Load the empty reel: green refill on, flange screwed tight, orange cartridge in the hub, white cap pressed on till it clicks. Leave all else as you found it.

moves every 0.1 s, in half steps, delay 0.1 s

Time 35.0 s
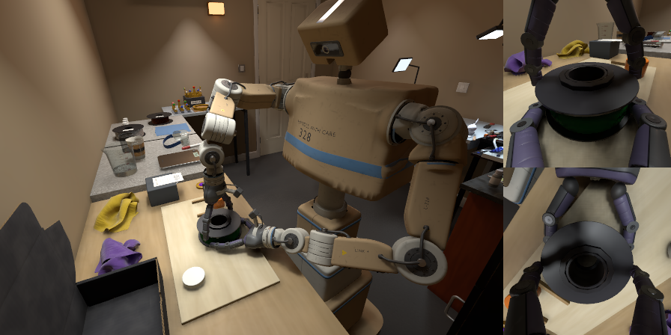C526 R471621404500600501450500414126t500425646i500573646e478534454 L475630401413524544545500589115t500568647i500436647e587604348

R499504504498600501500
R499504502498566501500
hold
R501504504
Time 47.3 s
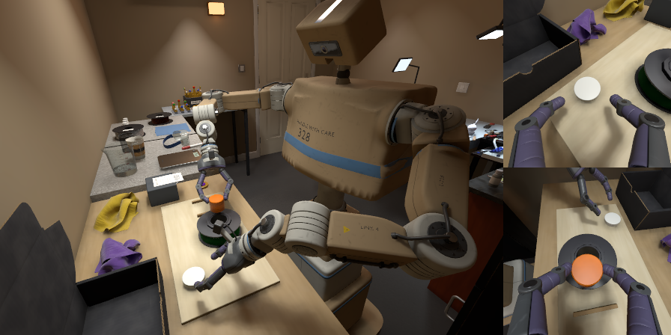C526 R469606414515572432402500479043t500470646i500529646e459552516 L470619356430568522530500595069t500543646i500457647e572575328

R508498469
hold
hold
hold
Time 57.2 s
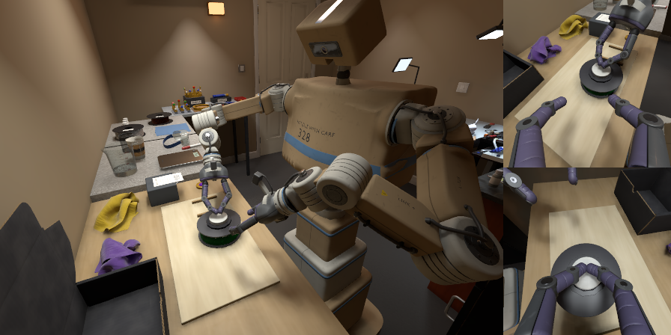C526 R470610406512573433402500482000t500492646i500505646e460562507 L491599377436564542556500583064t500541646i500460646e579574324

hold
R501502502
R501508502
R501516502
R502518501
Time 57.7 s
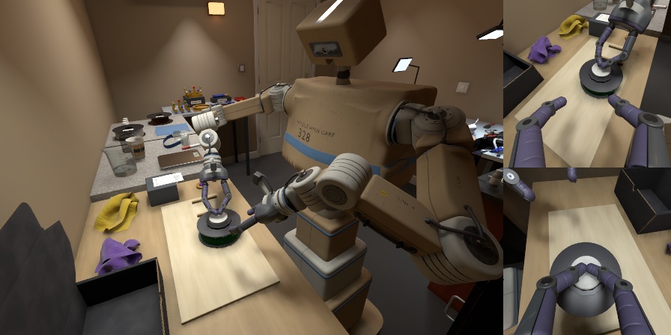C526 R470612406512573433402500482000t500492646i500505646e460562507 L491599377436564542556500583064t500541646i500460646e579574324

R502518501
R502520501t500507496i500488494
R501526502502500499500t500519489i500471482e501506498
R501532502t500530480i500458466
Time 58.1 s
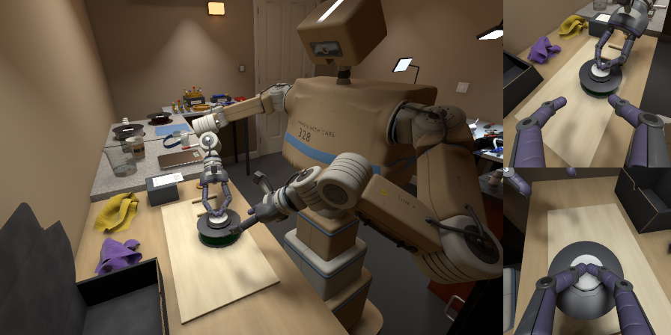C526 R470614405512572432402499482000t500493644i500505645e461564507 L492599377436564542556500583064t500541646i500460646e579574324

R499534502t500530480i500458465
R499536502
Rt500530481
Ri500458466
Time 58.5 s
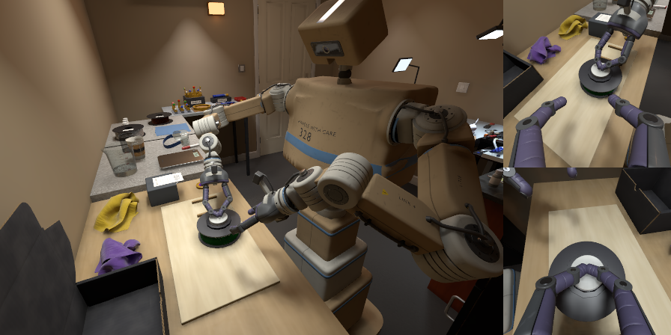C526 R471614405513571431402500481000t500494643i500504644e461564508 L492599377436564542556500583064t500541646i500460646e578574325

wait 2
R499526502
R499514504
R497490505504504501500
R494466508502506501500t500530481i500458466
R483444520499508502500t500520488i500470478e499492513
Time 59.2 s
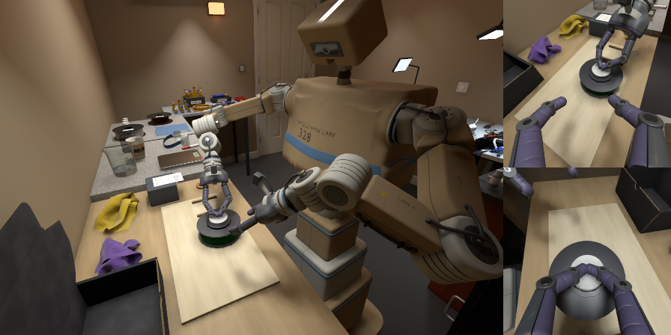C526 R470614406512573432402501482000t500494644i500504645e460563507 L491599377437564543556500583064t500541646i500460646e578574324

R469440538496512501500t500499498i500495495e508518529
R450448558492520500500t500484502i500516501e515530552
R435456571489524499500t500483502i500519502e519524565
R428460575489524499500e520514569
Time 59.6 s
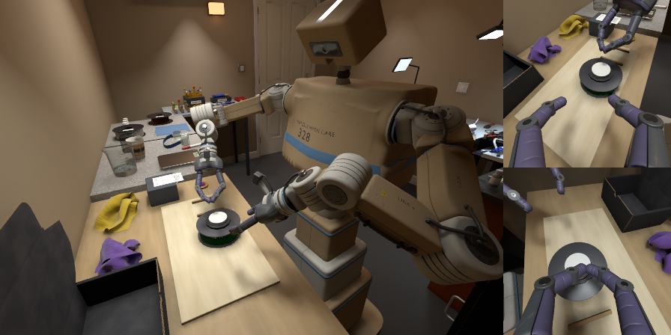C526 R463603412505571429400500492000t500490644i500506644e461565514 L491599377436564542556500583064t500541646i500460646e579573324

R434464567490522501500e518502563
R450472552492518502500e514496548
R468480534494512502500e510498528
R486490517
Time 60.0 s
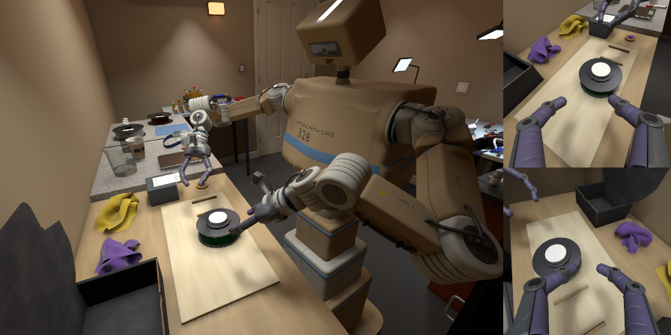C526 R449596426494565424400500508029t500477646i500522647e465566528 L491599377436565542556500583064t500541646i500460646e579574324

hold
hold
hold
R502496499
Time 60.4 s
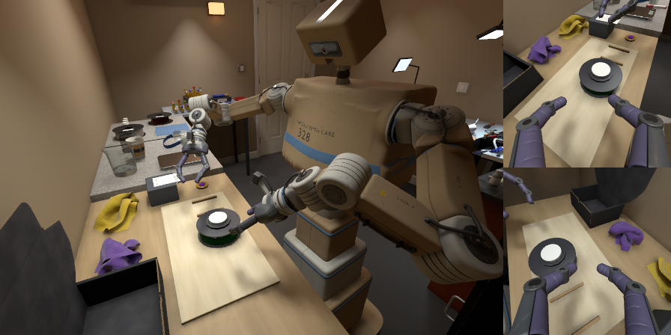C526 R446595428492564424401500510030t500476646i500523647e466566530 L491599377437565542556500583064t500541646i500460646e579573324

hold
hold
hold
hold
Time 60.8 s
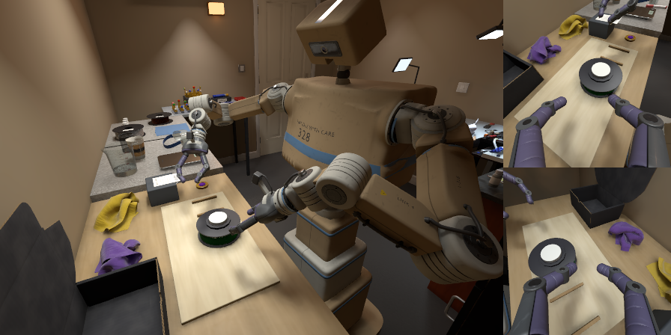C526 R446595428492564424401500510030t500476646i500523647e466566530 L491599377436565542556500583064t500541646i500460646e579573324

hold
hold
hold
hold
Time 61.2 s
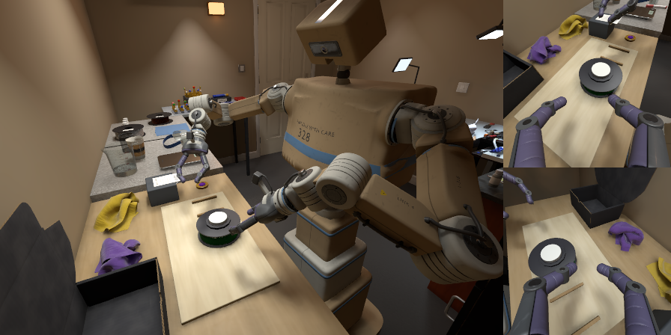C526 R446595428492564424401499510030t500476646i500523647e466566530 L491599377436565542556500583064t500541646i500460646e579573324

done
